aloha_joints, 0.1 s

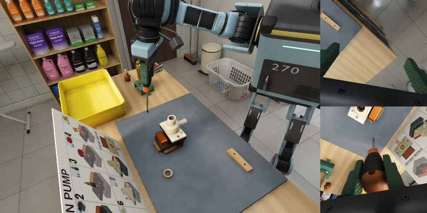R joints 146 53 -100 83 98 -109 106, 530 -404 318, 3 -15 -99, 97 22 -1, 32. L joints 154 30 -94 101 125 -98 73, 418 111 359, 0 0 -100, 0 100 0, 110. Torso joints 410. Base. Camera 909 -84 620, -60 -45 -66, -54 84 -8
[2.683, 0.521, -1.632, 1.761, 2.179, -1.719, 1.271, 1.00, 2.553, 0.924, -1.737, 1.457, 1.706, -1.908, 1.847, 0.29, 0.410, 0.000, 0.000, 0.000]

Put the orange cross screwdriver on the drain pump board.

[2.683, 0.521, -1.632, 1.761, 2.179, -1.719, 1.271, 1.00, 2.547, 0.957, -1.755, 1.351, 1.602, -1.935, 1.829, 0.26, 0.410, 0.000, 0.000, 0.000]
